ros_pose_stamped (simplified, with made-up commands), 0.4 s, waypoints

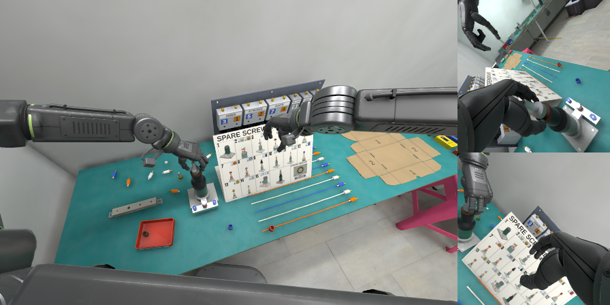R 462 -100 332, 0 0 -100, 86 50 0, 40, tips 12 13 105, 20 66 105, 5 65 105, -8 34 56, -18 33 50. L 427 144 220, 0 2 -100, -14 99 2, 32, tips 13 -17 104, 20 -62 105, 5 -61 105, -8 -34 55, -18 -33 50. Base. Head 4 52. Camera 129 6 700, 61 5 -79, 8 -100 0
right_pose: {position: {x: 0.4615, y: -0.0996, z: 0.3317}, orientation: {x: -0.499, y: -0.867, z: -0.001, w: 0.001}}
right_gripper: {position: 0.0399}
right_thumb: {thumb_x: 0.0123, thumb_y: 0.0130, thumb_z: 0.1047}
right_index: {index_x: 0.0198, index_y: 0.0657, index_z: 0.1052}
right_middle: {middle_x: 0.0052, middle_y: 0.0653, middle_z: 0.1054}
right_ring: {ring_x: -0.0084, ring_y: 0.0339, ring_z: 0.0557}
right_little: {little_x: -0.0182, little_y: 0.0328, little_z: 0.0504}
left_pose: {position: {x: 0.4269, y: 0.1443, z: 0.2201}, orientation: {x: -0.069, y: 0.998, z: 0.009, w: 0.001}}
left_gripper: {position: 0.0316}
left_thumb: {thumb_x: 0.0127, thumb_y: -0.0173, thumb_z: 0.1040}
left_index: {index_x: 0.0203, index_y: -0.0619, index_z: 0.1053}
left_middle: {middle_x: 0.0047, middle_y: -0.0612, middle_z: 0.1048}
left_ring: {ring_x: -0.0080, ring_y: -0.0342, ring_z: 0.0549}
left_little: {little_x: -0.0179, little_y: -0.0328, little_z: 0.0498}
base: {forward: 0.0000, left: 0.0000, turn_left: 0.000}
head: {pan: 0.076, tilt: 0.908}

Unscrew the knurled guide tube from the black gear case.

right_pose: {position: {x: 0.4619, y: -0.0999, z: 0.3314}, orientation: {x: -0.499, y: -0.867, z: -0.001, w: 0.001}}
right_gripper: {position: 0.0398}
right_thumb: {thumb_x: 0.0123, thumb_y: 0.0132, thumb_z: 0.1049}
right_index: {index_x: 0.0198, index_y: 0.0658, index_z: 0.1055}
right_middle: {middle_x: 0.0051, middle_y: 0.0655, middle_z: 0.1054}
right_ring: {ring_x: -0.0084, ring_y: 0.0338, ring_z: 0.0553}
right_little: {little_x: -0.0180, little_y: 0.0329, little_z: 0.0505}
left_pose: {position: {x: 0.4254, y: 0.1430, z: 0.2206}, orientation: {x: 0.402, y: 0.916, z: -0.002, w: 0.000}}
left_gripper: {position: 0.0314}
left_thumb: {thumb_x: 0.0132, thumb_y: -0.0171, thumb_z: 0.1037}
left_index: {index_x: 0.0203, index_y: -0.0618, index_z: 0.1052}
left_little: {little_x: -0.0178, little_y: -0.0331, little_z: 0.0501}
base: {forward: 0.0000, left: -0.0001, turn_left: 0.000}
head: {pan: 0.077, tilt: 0.907}
